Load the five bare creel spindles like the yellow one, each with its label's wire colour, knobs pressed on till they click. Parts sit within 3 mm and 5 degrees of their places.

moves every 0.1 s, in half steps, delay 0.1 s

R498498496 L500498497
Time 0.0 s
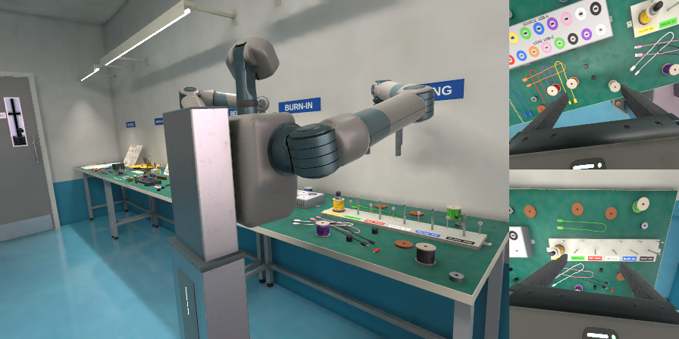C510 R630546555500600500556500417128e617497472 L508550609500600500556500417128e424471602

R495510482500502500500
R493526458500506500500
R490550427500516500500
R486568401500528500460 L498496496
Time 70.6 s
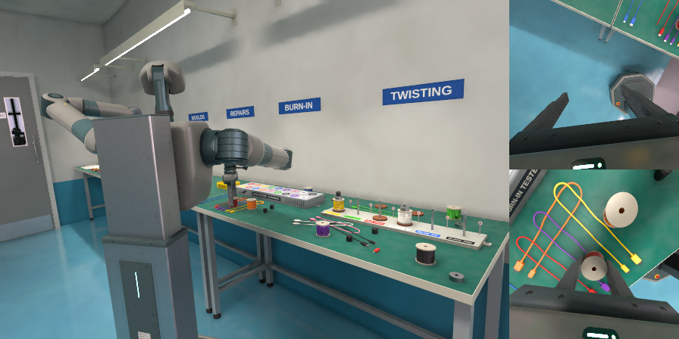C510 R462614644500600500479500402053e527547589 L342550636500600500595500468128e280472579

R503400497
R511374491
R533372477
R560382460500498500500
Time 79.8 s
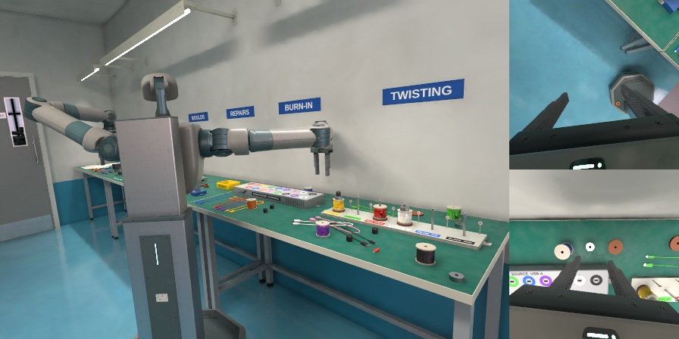C510 R590583656501600499554499416066e569523574 L295550667501600500600499494128e249472595

hold
hold
hold
hold
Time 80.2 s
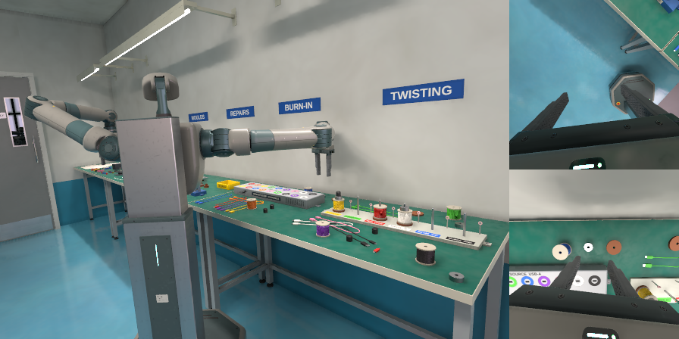C510 R591584656500600500554500416066e569523574 L296550667500600500600500494128e250472596

hold
hold
hold
hold
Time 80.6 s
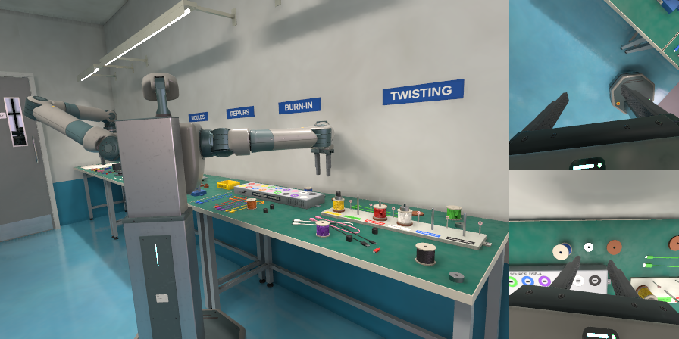C510 R591583656500600500554500416066e569523574 L296549667500600500600500494128e250472596

hold
R479500519
R461504541500498500500
R437508569500494500500
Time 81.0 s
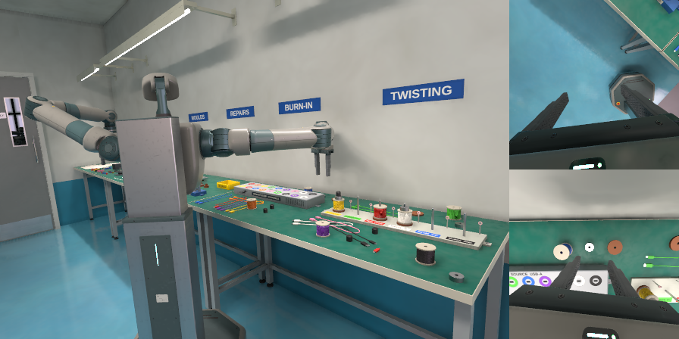C510 R590584657500600500554500416066e569524574 L296549667500600500600500494128e250472596

R419512588500492500500
R408514603500490500500
R402514606500488500488
R401514607500486500500
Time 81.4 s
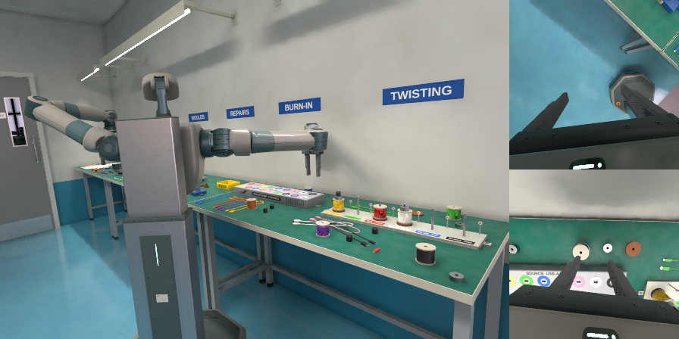C510 R578586671500600499557499418066e567527585 L296550667500600500600500494128e250472596

R401514607501484499500
R401516607503484500500
R402516606503484500500
R402516606501484501500
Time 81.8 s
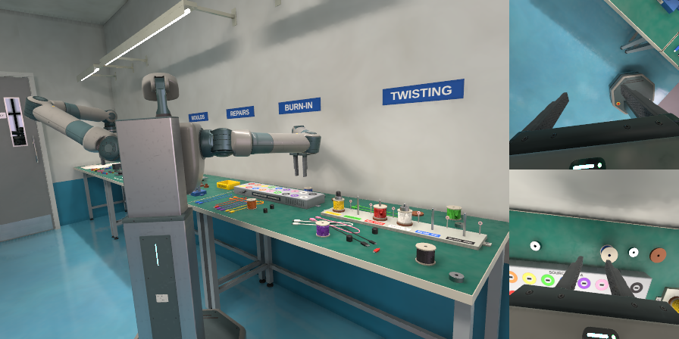C510 R562589689500600500564499423054e563532602 L296549667500600500600500494128e250472596

R404516607500486500500
R402514608500486500500
R402516608501486499500
R402520606501488499500
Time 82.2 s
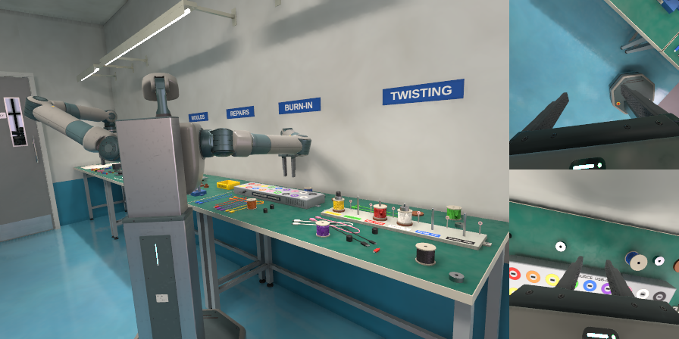C510 R547592706500600499570500429054e554535620 L296550667500600500600500494128e250472595

R406530601501490499500
R421554585
R439576564
R464580538
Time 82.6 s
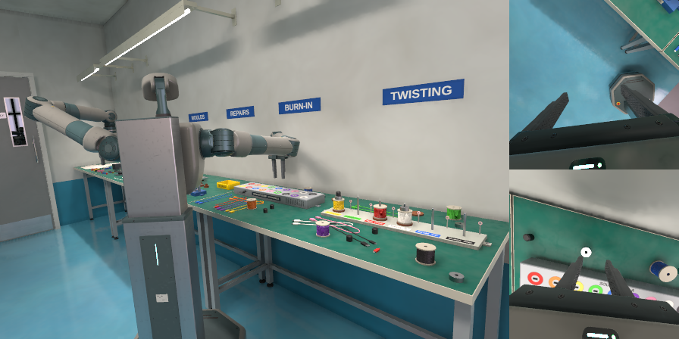C510 R533598722501600499574499432054e542538636 L295550667500600500600500494128e250472595

R483568517
R494542506
hold
hold
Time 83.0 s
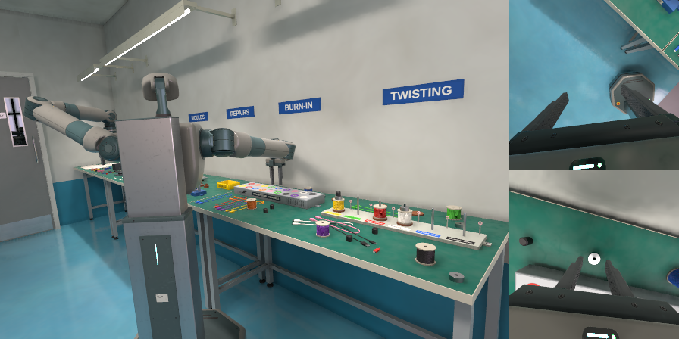C510 R530608725501600499574499433054e537542641 L296550667500600500600500494128e250472595

hold
hold
hold
R501522499
R501540499501500501500
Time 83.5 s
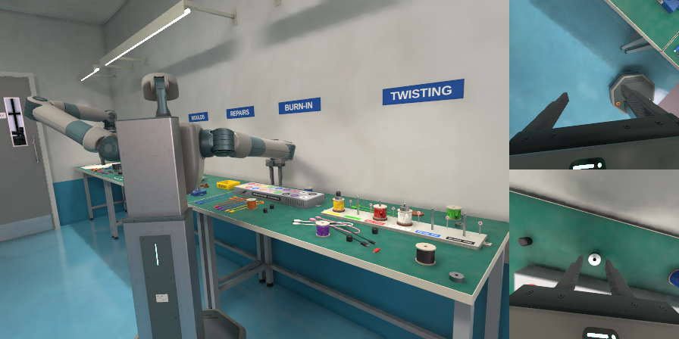C510 R529609725501600500574499433054e537543640 L296550667500600500600500494128e250472595

R500548497
R500538497
R500522497
hold
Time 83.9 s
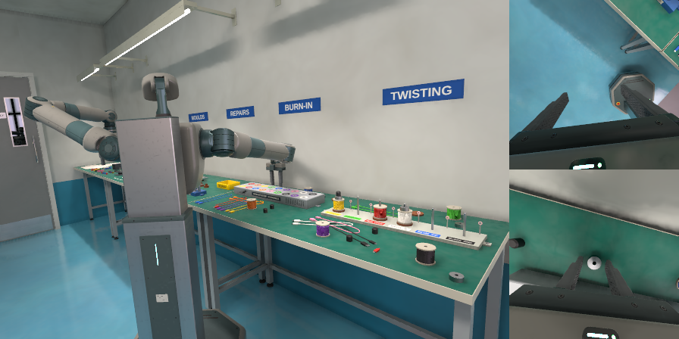C510 R530616725500600500574500432054e537546640 L296550667500600500600500494128e250472595

hold
hold
R499498499500500500460
R499498499500500500460
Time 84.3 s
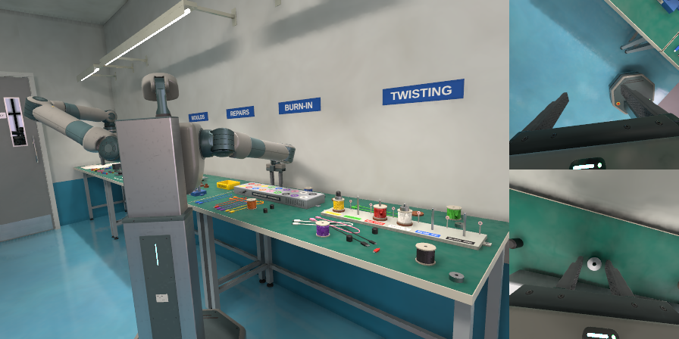C510 R530616725500600500574500433054e537546640 L296550667500600500600500494128e250472595

R500498497500500500460
R500498497500500500490
R500498497500500500490
R500498497500500500490
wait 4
R501472499
R500442497
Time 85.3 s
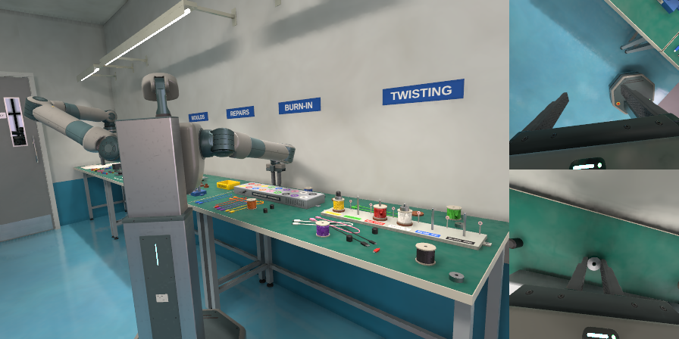C510 R530617725500600500574500433031e537546640 L296550667500600500600500494128e250472595

R500404494
R501380484
R500378456
R501390424
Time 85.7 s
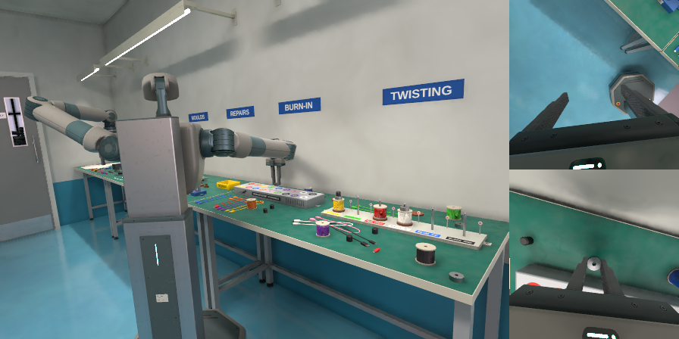C510 R530605725500600500574500433031e539541640 L296550667500600500600500494128e250472595

R500414392
R503434373
R501448366
R501456368
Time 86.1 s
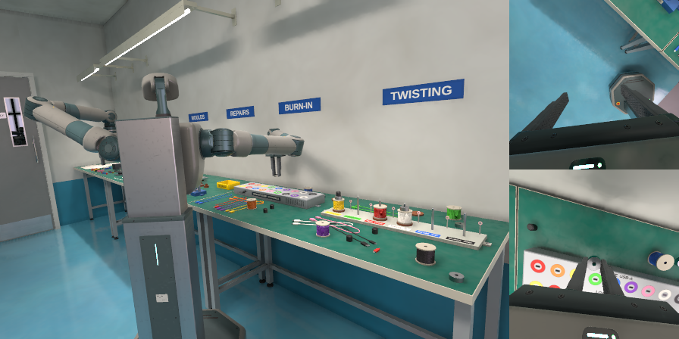C510 R530590711501600501574500433031e549536628 L296550667500600500600500494128e250472595

R500466387
R499474411
R500484442
hold
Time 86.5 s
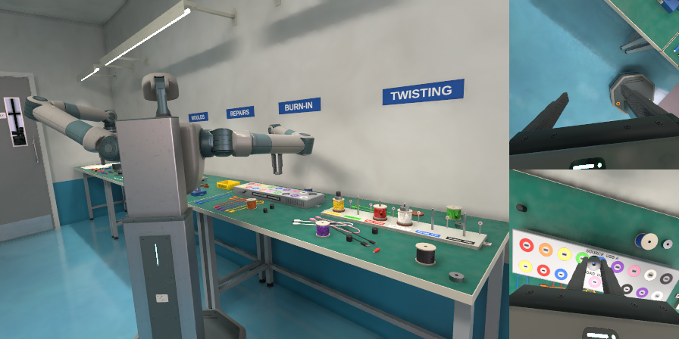C510 R530584693501600501574500433031e558533614 L296549667500600500600500494128e250472595

hold
hold
hold
hold
hold
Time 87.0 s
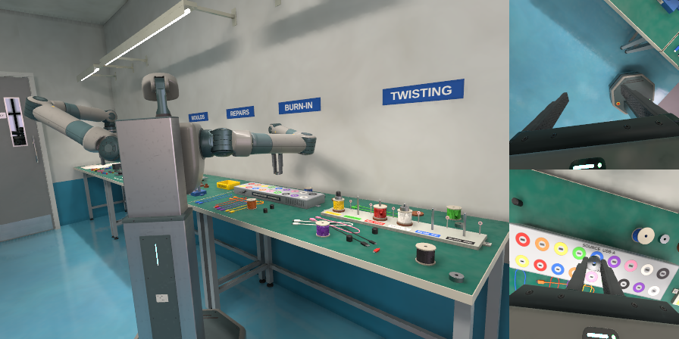C510 R530583689500600500574500433031e559533611 L296550667500600500600500494128e250472596

B500499499
B499494493
B498483481
B497470468
R510502496 B495457455
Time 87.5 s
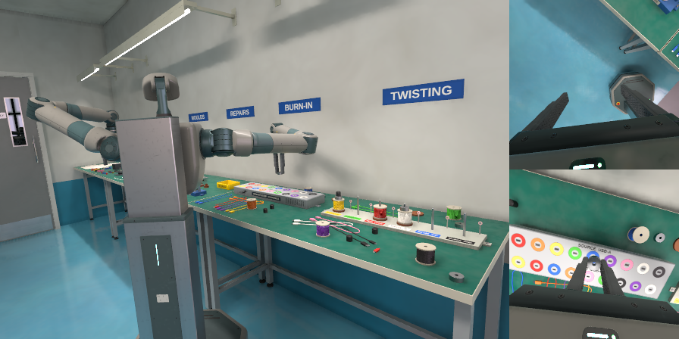C510 R535582686501600500572499431031e563533607 L300550669501600500600499492128e254472599

B493448445
B492441437
B491438433
B490436430
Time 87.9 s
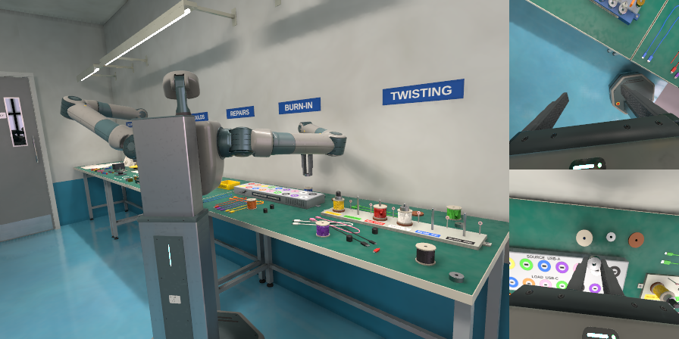C510 R576583658500600500560500420031e591533576 L342549679500600500597500476128e284471617

B490437431
B491440434
B493446441
B494455450
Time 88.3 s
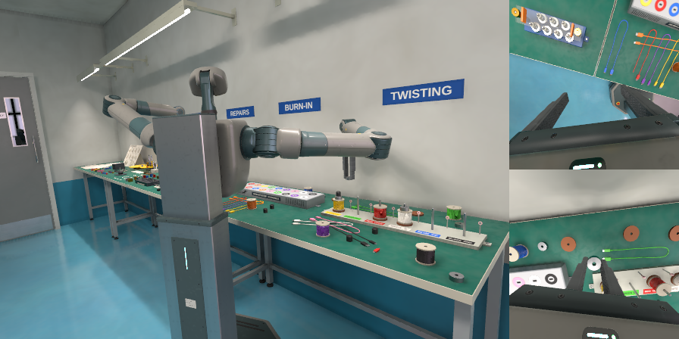C510 R620583614500600500543500410031e618533530 L395549681500600500590500457128e325472632

B496465461
B497477474
B499489487
hold
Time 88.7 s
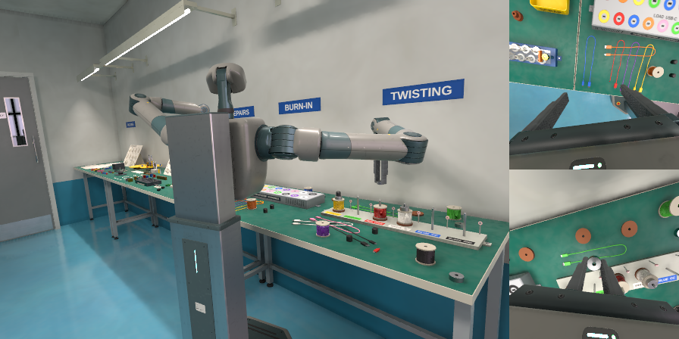C510 R642583583500600501532501405031e629533501 L427549677499600500584501446128e351472638

hold
hold
hold
hold
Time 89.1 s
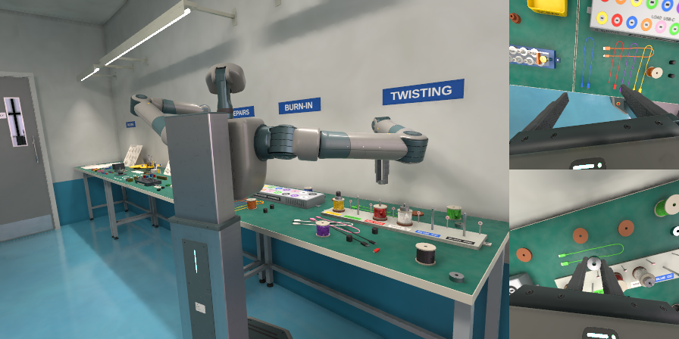C510 R642583583501600500531500405031e629533500 L427550678500600500584500446128e352472638

hold
hold
hold
R487500479
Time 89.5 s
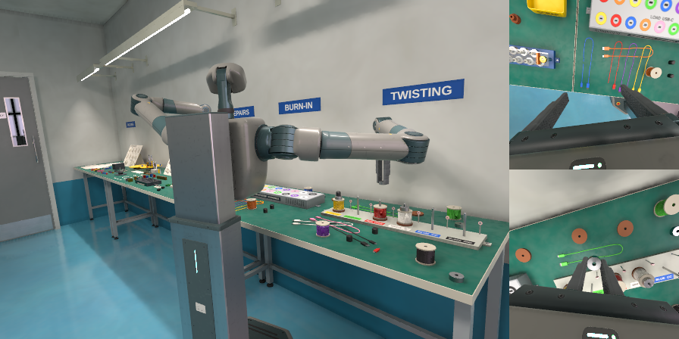C510 R643583582500600500531500405031e629533500 L428549678500600500584500446128e353472638

R476502455500498500500
R461504425500494500500
R451506406500492500500
R444508394500490500500
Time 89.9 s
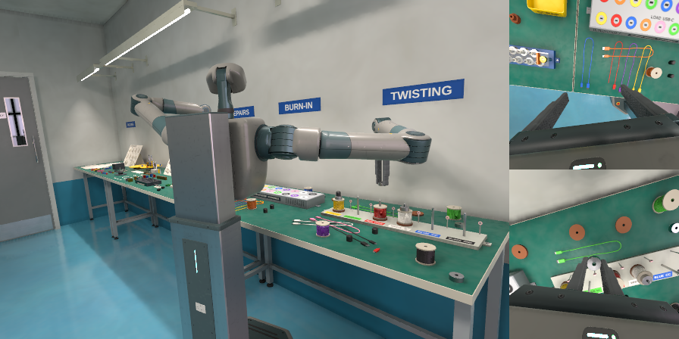C510 R640584577501600500532500405031e629532494 L428550678500600500584500446128e353472638

R439510390500488503500
R441512391500488503500
R445514401
R457518420499494501500
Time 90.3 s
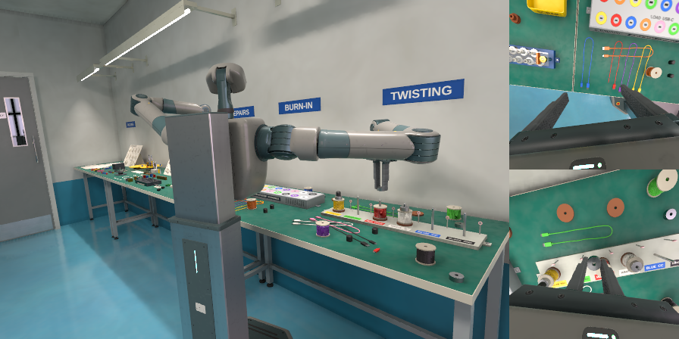C510 R631585560501600501538500407031e625529476 L427550678500600500584500446128e353472638

R469518443
R481512468
R490506485
hold
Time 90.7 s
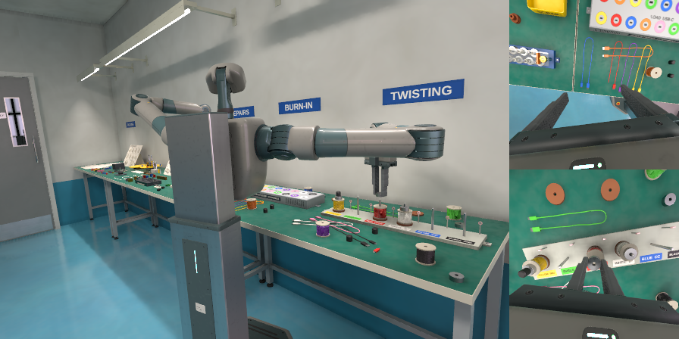C510 R625588550500600500540500408031e621525465 L427549678500600500584500446128e353472638

hold
hold
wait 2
R499506499
R499516499
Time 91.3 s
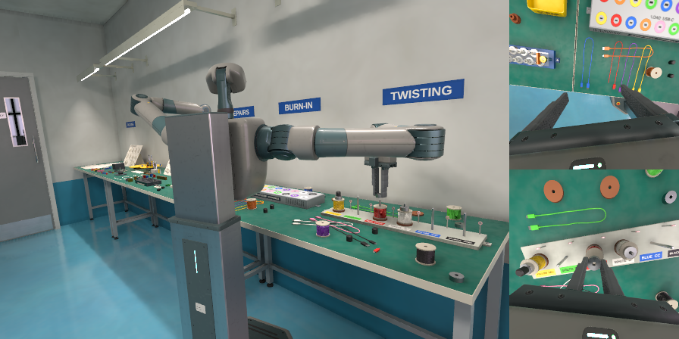C510 R625589549500600500540500408031e620525464 L427549678500600500584500446128e353472638

R500524497
R500528497
R500532497
R499536499
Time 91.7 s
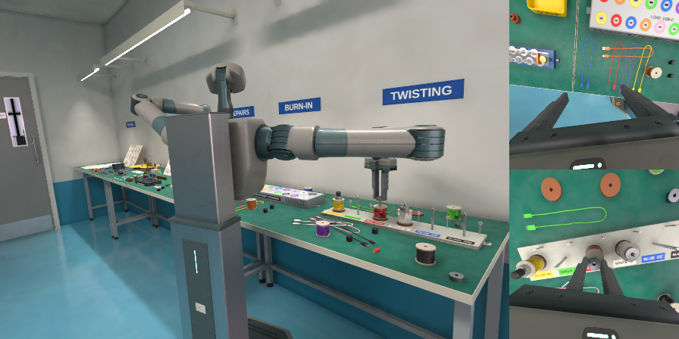C510 R625593549500600500540500408031e620526464 L427550678500600500584500446128e353472638

R499532499
R500524500
R499514499
hold
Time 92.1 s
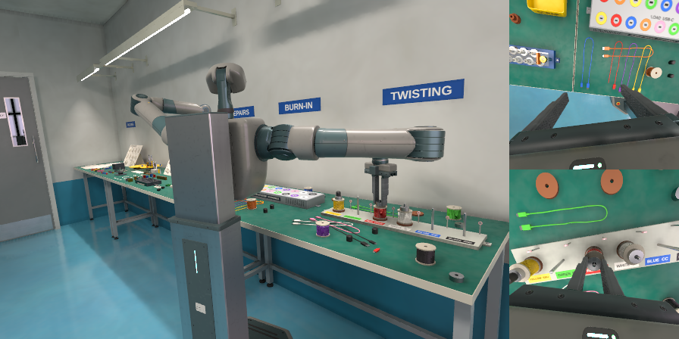C510 R625598549500600500540500408031e620527464 L428550678500600500584500446128e353472638

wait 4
R497498500
hold
hold
hold
R499500499500500500515
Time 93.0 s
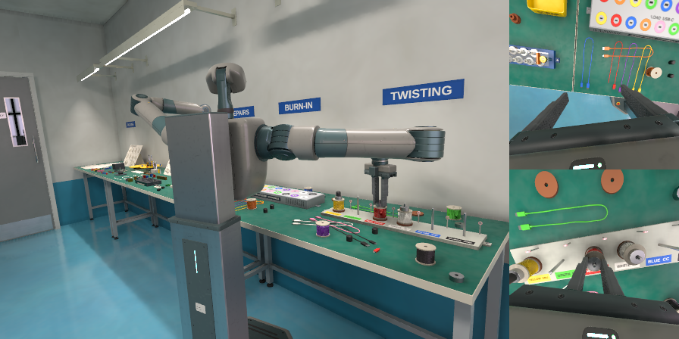C510 R625599549500600500540500408031e620527464 L427550678500600500584500446128e353472638

hold
hold
hold
R499494499
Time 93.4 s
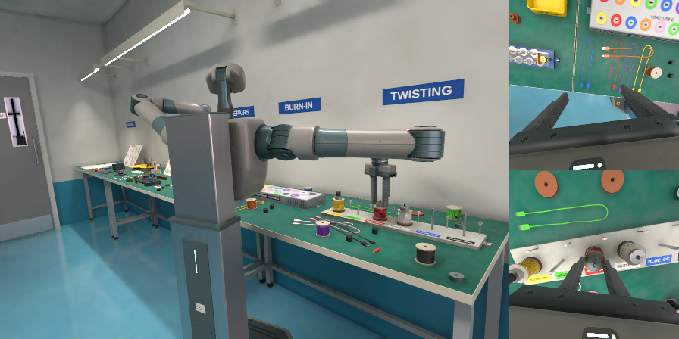C510 R625599549500600500540500408046e620527464 L427550678500600500584500446128e353472638

R499472499
R497444503
R494420524
R488412550
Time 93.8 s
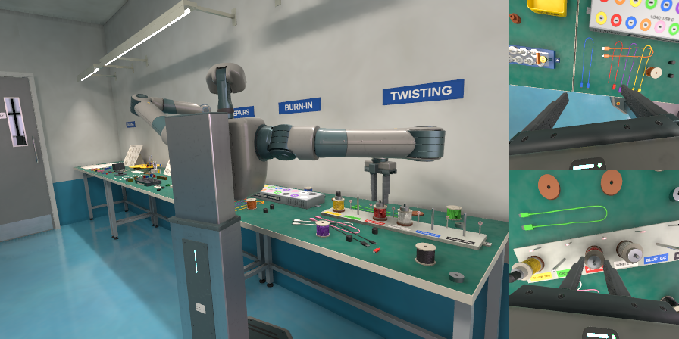C510 R625594549500600500540500408046e620526464 L428549678500600500584500446128e353472638

R482432585500498500500e536520595
R476462612500496500500e540532624
R471488629e539534639
R469504637500496500532e532538646
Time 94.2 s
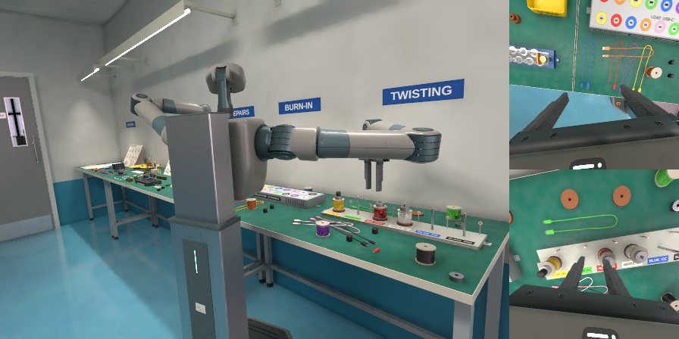C510 R623584560500600500541500409046e625529476 L427549678500600500584500446128e353472638

R469510637500494500500e522540651
R471510638501494499500e514536651
R471510638501494499500
R471512638501494499500
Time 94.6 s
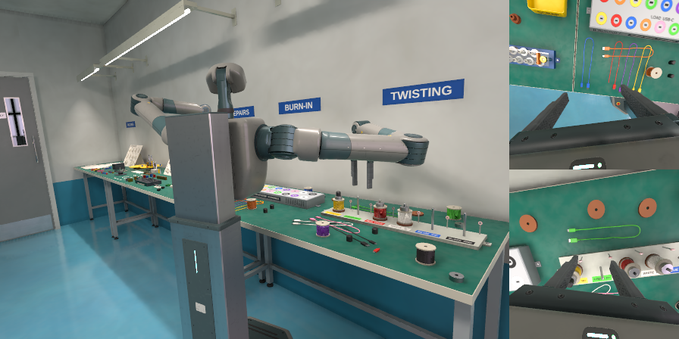C510 R618586585500600500544500410078e629535499 L427549678500600500584500446128e353471638

R469512639
R469512639503494500500e485504640
R468510638503494500500e481488636
R471510638501494499500
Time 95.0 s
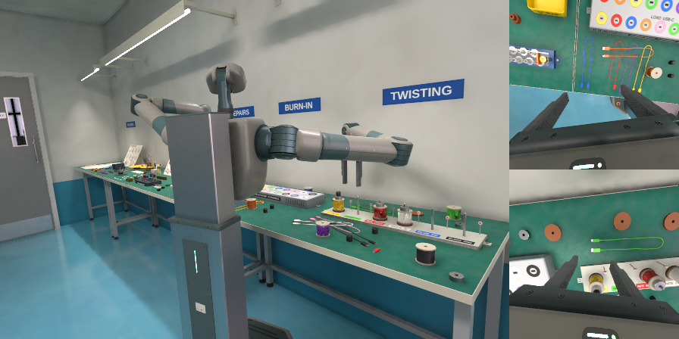C510 R613588607500600499546500411078e628538523 L427550678500600500584500446128e353472638

R472510636
R472514636501496499500
R473532629
R476550618
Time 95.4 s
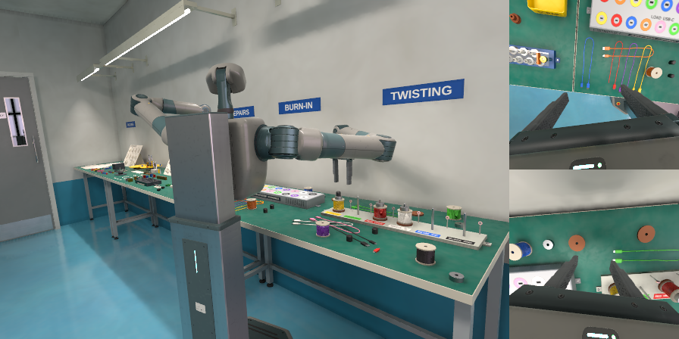C510 R609590629500600499549499413078e623537544 L427550678500600500584500446128e353472638

R482578585
R490598548
R495594520
R499576504
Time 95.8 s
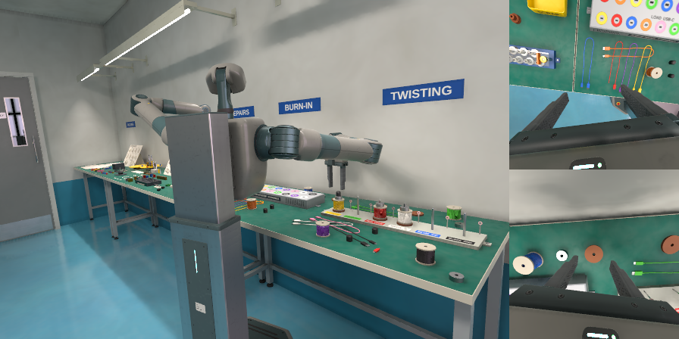C510 R606602643500600499549499413078e617541559 L427550678500600500584500446128e352472638

R501546499
hold
hold
hold
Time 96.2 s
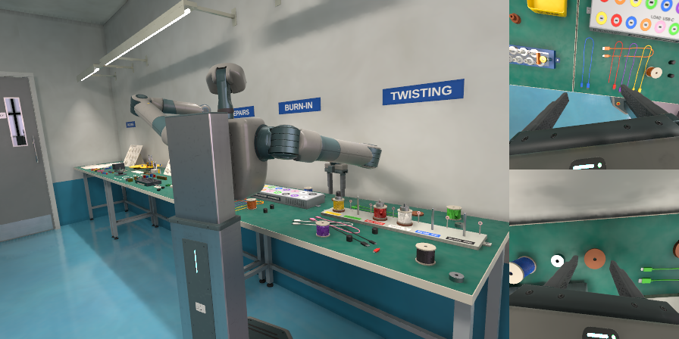C510 R606610643500600500549500413078e615546559 L427550678500600500584500446128e352472638

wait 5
R503498497
hold
hold
R500498497
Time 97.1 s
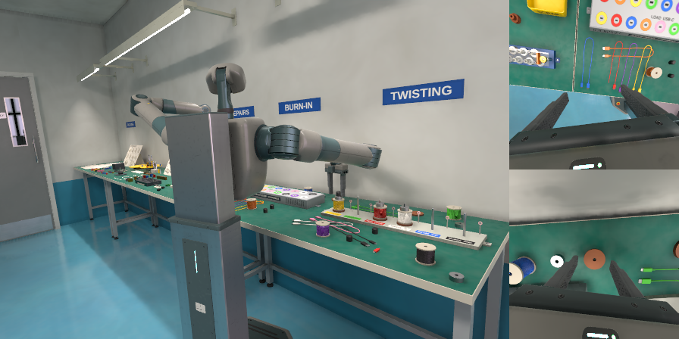C510 R606610643500600500549500413078e616546558 L427550678500600500584500446128e352472638

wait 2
R500516497500498500500
R501532496
R501538496
R500532497
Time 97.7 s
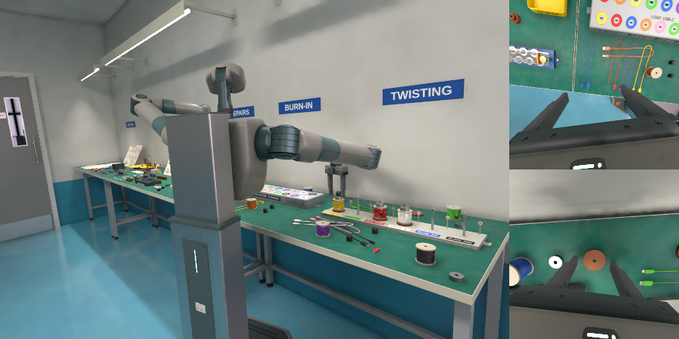C510 R606613643500600500550500413078e615547558 L427550678500600500584500446128e352472638

hold
hold
R500502497
hold
